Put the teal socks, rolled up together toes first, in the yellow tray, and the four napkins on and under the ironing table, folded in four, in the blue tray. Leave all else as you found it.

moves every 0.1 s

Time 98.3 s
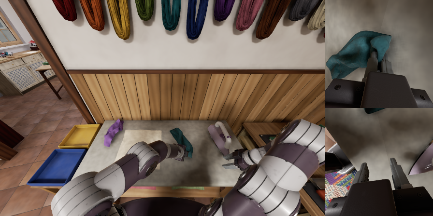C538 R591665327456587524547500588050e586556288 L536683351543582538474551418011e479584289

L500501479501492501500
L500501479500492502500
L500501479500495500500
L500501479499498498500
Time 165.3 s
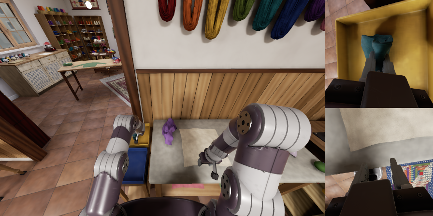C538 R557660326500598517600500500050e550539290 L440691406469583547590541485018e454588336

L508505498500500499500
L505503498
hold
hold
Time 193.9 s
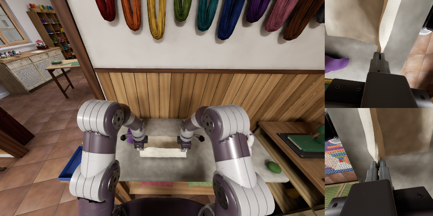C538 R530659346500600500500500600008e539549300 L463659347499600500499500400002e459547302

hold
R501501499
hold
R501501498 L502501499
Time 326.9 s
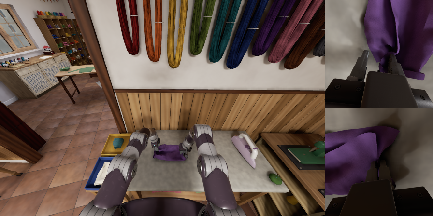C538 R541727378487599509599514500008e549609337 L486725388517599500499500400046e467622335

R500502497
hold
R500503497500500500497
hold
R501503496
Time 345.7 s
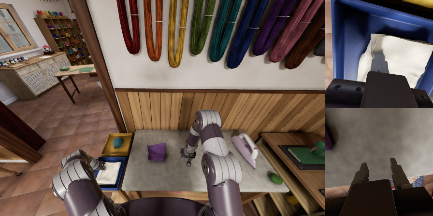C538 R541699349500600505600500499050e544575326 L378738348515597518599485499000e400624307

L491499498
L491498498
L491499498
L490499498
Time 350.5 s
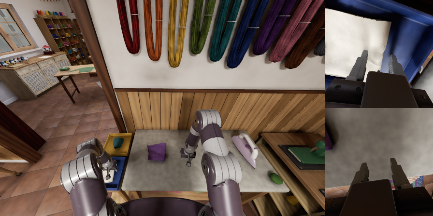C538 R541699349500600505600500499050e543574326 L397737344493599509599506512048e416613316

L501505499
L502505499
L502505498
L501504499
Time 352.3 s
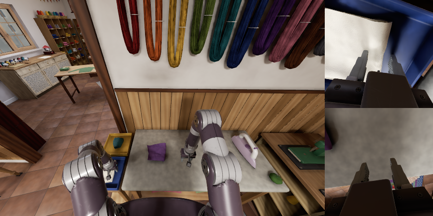C538 R541699349500600505600500499050e543575326 L397740345494599509599505511047e415616317

L498501498500500501495
L497501498500499502495
L497500498500499502495
L497500498500500502500
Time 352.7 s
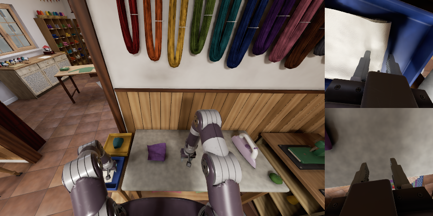C538 R541699349500600505600500499050e543575326 L395740345492599509599507512038e415616316

L498501497500500502495
L498501497500500502500
L498500497500500503495
L498500497500500503500
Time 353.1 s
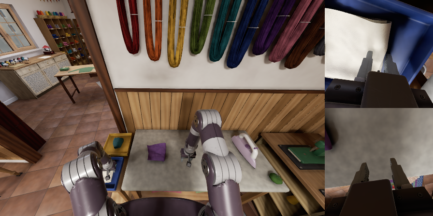C538 R541699349500600505600500499050e543574326 L394740344490599509599509512029e415617315

L498500497499500504495
L497501497499500504500
L498500498500500505495
L498500498500500505500
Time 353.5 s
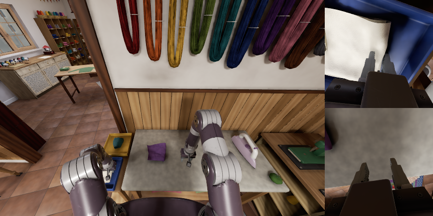C538 R541699349500600505600500499050e543575326 L393740344484598508598515512020e418619312

L499500498500500505495
L499501498499500505500
L500500498500500504495
hold
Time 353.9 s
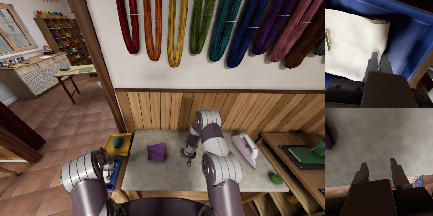C538 R541699349500600505600500499050e543575326 L392739344479597507597520512010e421621310

L501500498500500501497
hold
L501500498500500501497
hold
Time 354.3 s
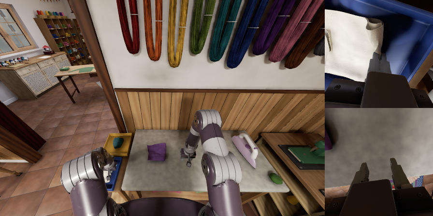C538 R541699349500600505600500499050e543574326 L392740344478597507597521512005e422621310

hold
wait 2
L503501498500500500505
L506501498
L508501498
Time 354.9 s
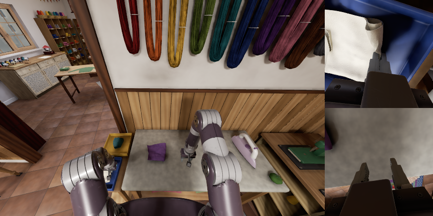C538 R541699349500600505600500499050e544574326 L392740344478597506597521512005e423621310

L509501498
L509501498
L509501498
L508501498
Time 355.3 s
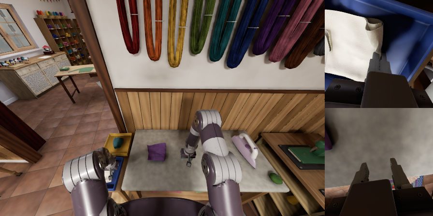C538 R541699349500600505600500499050e543575326 L395740344478597506597521512005e424621309

L508501498
L510502498
L510501498
L509501498
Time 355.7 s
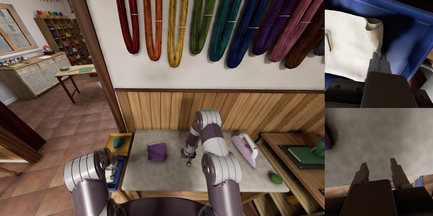C538 R541699349500600505600500499050e543575326 L397740345478597506597521512005e426621310

L508501498
L508501498
L508501498
L508502498
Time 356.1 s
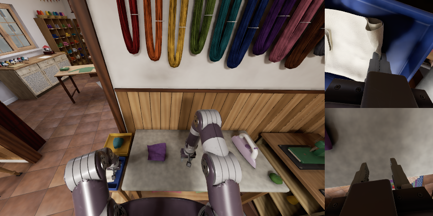C538 R541699349500600505600500499050e544574326 L400740345478597506597521512005e428621310

hold
hold
hold
L502491497
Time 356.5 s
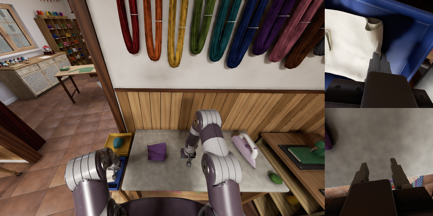C538 R541699349500600505600500499050e543575326 L401740345478597506597521512005e428621310

L502481496501501499500
L502476497
L501475496500501499500
L498472496499502499500
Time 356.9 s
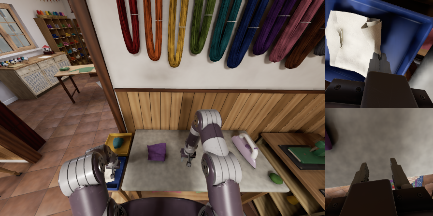C538 R541699349500600505600500499050e544574326 L401732344479597508597520511005e428612308

L494469496499502499500
L492467497500502499500
L492467496500502499500
L492467496500502499500
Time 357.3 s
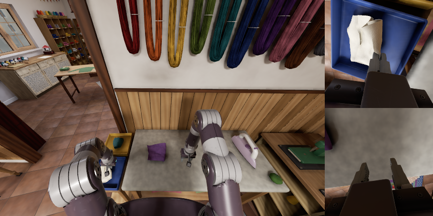C538 R541699349500600505600500499050e544574326 L397717343481598508598518507005e425598307

L492467497500503499500
L489470497500503498500
L485474497499502498500
L483475496499502498500
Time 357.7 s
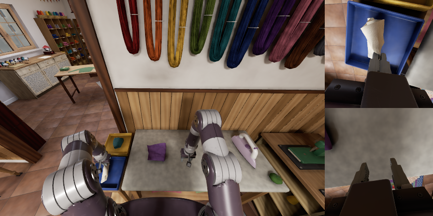C538 R541699349500600505600500499050e543574326 L393705343484598509599516504005e420586307

L482475496500502498500
L483475497500502498500
L483476497500502498500
L480483497
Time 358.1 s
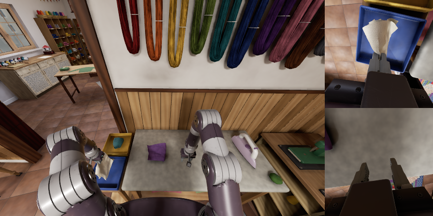C538 R541699349500600505600500499050e544574326 L384694342488599510599512500005e416578303

L477492498500501499500
L475497498500500499500
L475497498500500498500
L476496498
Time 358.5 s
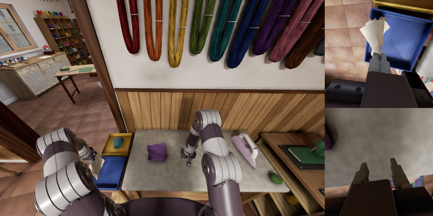C538 R541699349500600505600500499050e544574326 L373691342491599510600509500005e410579302

L476496498500500499500
L477496497500500499500
L476496497500500499500
L473500498500500499500
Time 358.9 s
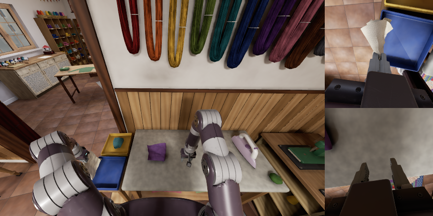C538 R541699349500600505600500499050e544574326 L363690342493599509600507500005e404582301

L471505498500500499500
L471507498
L473506498500500500500
L484503498
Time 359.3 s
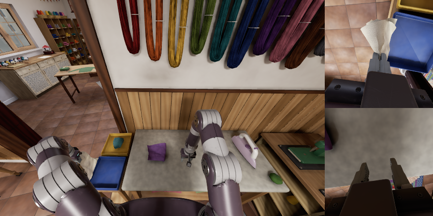C538 R541699349500600505600500499050e544574326 L349693342496600509600504499005e397590300

L496500498
hold
hold
hold
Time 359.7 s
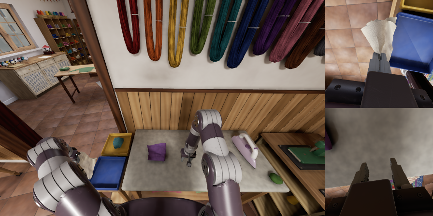C538 R541699349500600505600500499050e544574326 L348693342495599509600505499005e396591300

hold
hold
hold
hold
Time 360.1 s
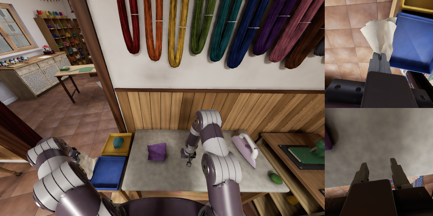C538 R541699349500600505600500499050e544574326 L348693342495599509600505499005e396591300

hold
hold
hold
hold
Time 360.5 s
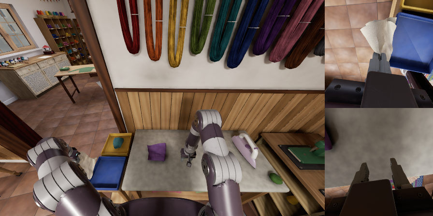C538 R541699349500600505600500499050e544574326 L348693342495599509600505499005e396591300

hold
hold
hold
L492502498501500504500
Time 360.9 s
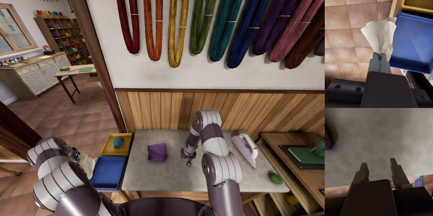C538 R541699349500600505600500499050e544575326 L348693342495599509600505499005e396591300

L483504499501500509500
L480506499502500511500
L482507498502499511500
L490511497501499508500
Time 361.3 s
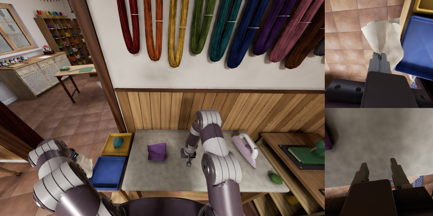C538 R541699349500600505600500499050e544574326 L339696342482598511598518500005e395594300

L499516498500500504500
L503519498
L505519498500500501500
L511514498
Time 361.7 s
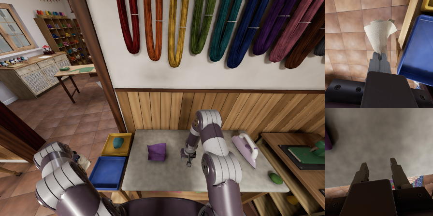C538 R541699349500600505600500499050e544575326 L339704342479597511598521500005e394600301

L518509499500500502500
L522506499
L523506498
L522506499
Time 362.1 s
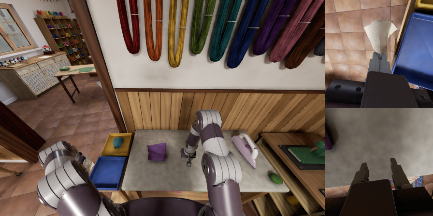C538 R542699349500600505600500499050e544575326 L345707342477597511597523500005e398599303

L522506498
L522506498
L522506499501500501500
L522507499
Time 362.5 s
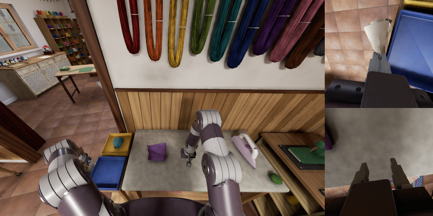C538 R541699349500600505600500499050e544574326 L355710342476597511597524500005e402598304

L522506499500500501500
L522506498
L522506498499500500500
L522507498499500500500
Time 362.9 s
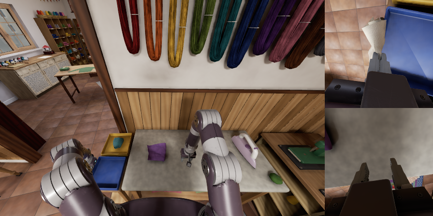C538 R541699349500600505600500499050e544574326 L364714342476596510597524500005e407599305

L522506499
L523507498500500501500
L523506499
L522507498499500501500
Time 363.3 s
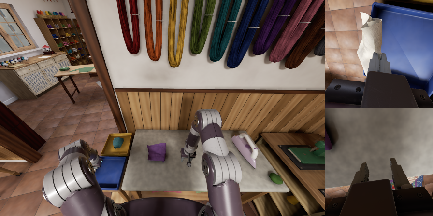C538 R541699349500600505600500499050e544574326 L373717342475596510597525500005e413601305

L521508498
L520509498500500501500
L520509498
L520508498501500501500
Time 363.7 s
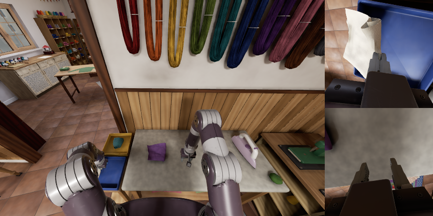C538 R541699349500600505600500499050e544574326 L380721342474596509596527500005e418605305

L520508498501500502500
L520508498
L520509498500500501500
L518510498
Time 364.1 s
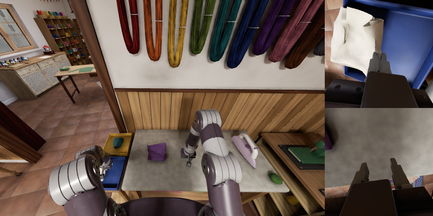C538 R541699349500600505600500499050e544574326 L388724342471595509596529500005e425609304

L517511498
L517511498
L517511498
L517511498
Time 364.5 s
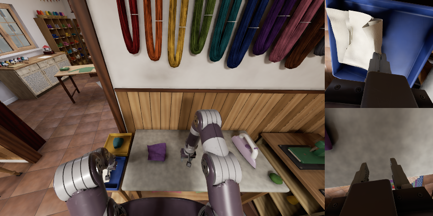C538 R541699349500600505600500499050e544574326 L395730342471595509596529500005e429614304

L516511498
L515513498
L513514498
L509510497
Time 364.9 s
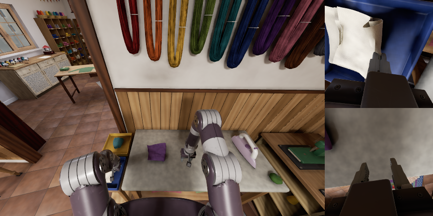C538 R541699349500600505600500499050e543574326 L400735343471595509596529500005e432619304

hold
hold
L501499498
hold
hold
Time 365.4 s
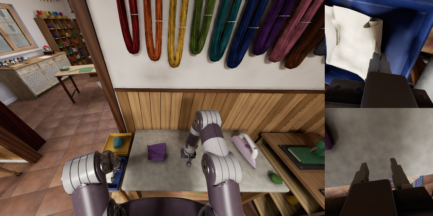C538 R541699349500600505600500499050e544574326 L401736343471595509596529500005e432620304

L507502497500500501490
L511504496499500501515
L508502497500500500500
L503500498500500498536
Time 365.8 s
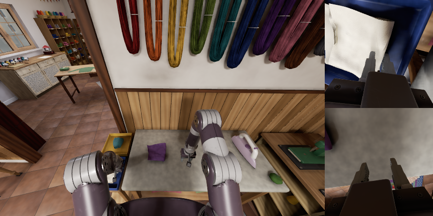C538 R541699349500600505600500499050e543574326 L403738342471595509596529500020e434621303

L500499498500500496500
L499498498500500496500
hold
hold
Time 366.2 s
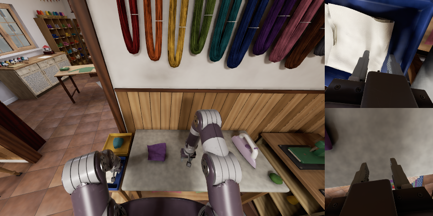C538 R541699349500600505600500499050e544574326 L403737342476597508597525500042e431619305

hold
hold
R502500497500496500497 L501489497501500499500
R503499496500491500495 L501479497501500498503
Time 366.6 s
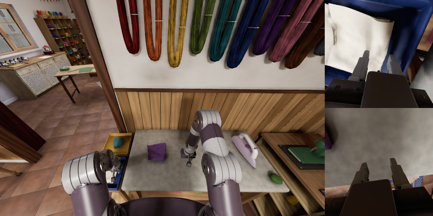C538 R541699349500600505600500502047e543574326 L403736342476597509597524500042e431617305

R504498495501489500500 L501475497500500497500
R504498495501489501500 L503475498500500497500
R505499494500488501500 L509476500500500497500
R505500493500487500500 L515478502500500497500
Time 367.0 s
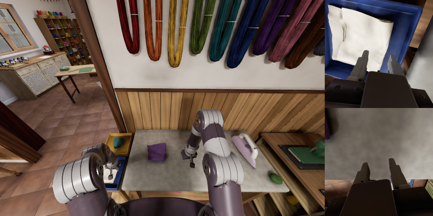C538 R543698347499600505598500519045e545573325 L404725342480598509598520500045e430606306

R505500493500486500500 L518479504500500497500
R505499492500486501500 L519479504500500497503
R505499492501486501500 L519479504499500497500
R505499493501486501500 L521480504499500497500
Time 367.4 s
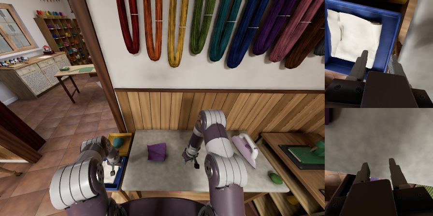C538 R544697346499600505592499539045e546572323 L411716345485598509599515500048e432596309

R505499492500485500500 L529486508500500497500
R505499491500484500500 L539493513501501498500
R505499491501483501500 L544496514
R506499492501482501500 L545496514500501498503
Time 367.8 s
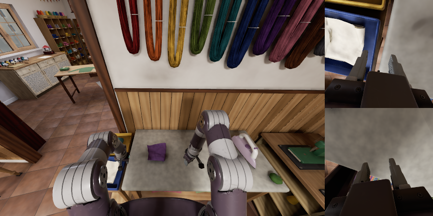C538 R545696344498600505580499559045e548571320 L425712350487599510599513499048e441592311

R506498491501482501500 L545497514500502498500
R505498491500483500500 L545497514500502498504
R505498492501483500500 L545496515501501498500
R505499492501483501500 L545497515501501498500
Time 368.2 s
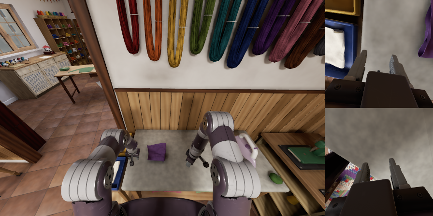C538 R547694342496600505562498578045e549570317 L443710357490599510599511497052e451592315

R505498492501483501500 L545497515501501498500
R505498492500482500500 L545497514500502498500
R505498493500482500500 L545496515500502497503
R505499493501484500500 L544497515
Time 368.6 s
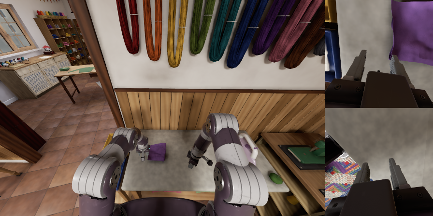C538 R548693340495600504539498592045e551569314 L461708364492599510600508495055e461593317

R504499494501487501500 L540499513501501498500
R504499495500490501500 L536502510501501499500
R503499495500491500500 L534503508
R503500495501492500500 L534504509500501499500
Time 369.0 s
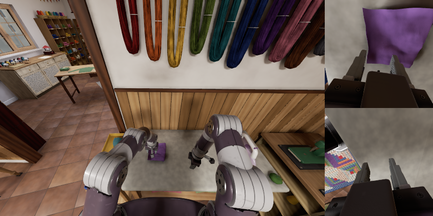C538 R549692338494600504523497597045e552569312 L477709370494599511600507494055e470597319

R503500495501492500500 L534504509
R503500496500492500500 L533503508500501500500
R503500495500492500500 L533502509501501500500
R503500495500492501500 L533503509501501499500
